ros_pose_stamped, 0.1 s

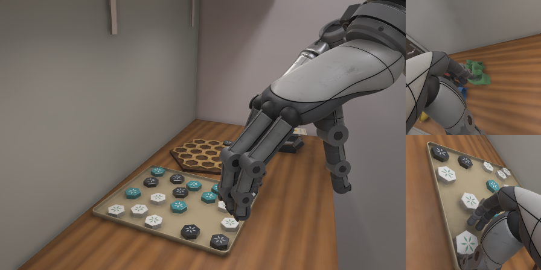R 390 -491 28, 0 0 -100, 99 12 0, 49, tips 13 18 134, 26 83 135, 7 84 135, -11 44 71. L 613 5 351, 0 0 -100, -100 0 0, 104, tips 9 10 133, 25 -112 135, 6 -113 135, -11 -113 131. Base. Camera 793 254 514, -31 -88 -36, -95 32 4
right_pose: {position: {x: 0.3903, y: -0.4911, z: 0.0276}, orientation: {x: 0.665, y: 0.747, z: 0.002, w: 0.001}}
right_gripper: {position: 0.0491}
right_thumb: {thumb_x: 0.0132, thumb_y: 0.0179, thumb_z: 0.1343}
right_index: {index_x: 0.0260, index_y: 0.0828, index_z: 0.1354}
right_middle: {middle_x: 0.0067, middle_y: 0.0836, middle_z: 0.1350}
right_ring: {ring_x: -0.0106, ring_y: 0.0436, ring_z: 0.0711}
left_pose: {position: {x: 0.6132, y: 0.0049, z: 0.3510}, orientation: {x: -0.707, y: 0.707, z: 0.002, w: 0.000}}
left_gripper: {position: 0.1037}
left_thumb: {thumb_x: 0.0088, thumb_y: 0.0099, thumb_z: 0.1331}
left_index: {index_x: 0.0249, index_y: -0.1124, index_z: 0.1349}
left_middle: {middle_x: 0.0065, middle_y: -0.1126, middle_z: 0.1353}
left_ring: {ring_x: -0.0113, ring_y: -0.1132, ring_z: 0.1313}
base: {forward: 0.0000, left: 0.0000, turn_left: 0.000}

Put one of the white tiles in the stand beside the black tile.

right_pose: {position: {x: 0.3932, y: -0.4910, z: 0.0254}, orientation: {x: 0.665, y: 0.747, z: 0.002, w: 0.001}}
right_gripper: {position: 0.0429}
right_thumb: {thumb_x: 0.0132, thumb_y: 0.0199, thumb_z: 0.1343}
right_index: {index_x: 0.0260, index_y: 0.0778, index_z: 0.1354}
right_middle: {middle_x: 0.0067, middle_y: 0.0786, middle_z: 0.1350}
right_ring: {ring_x: -0.0106, ring_y: 0.0436, ring_z: 0.0712}
left_pose: {position: {x: 0.6130, y: 0.0052, z: 0.3511}, orientation: {x: -0.707, y: 0.707, z: 0.002, w: 0.000}}
base: {forward: 0.0001, left: 0.0001, turn_left: 0.000}
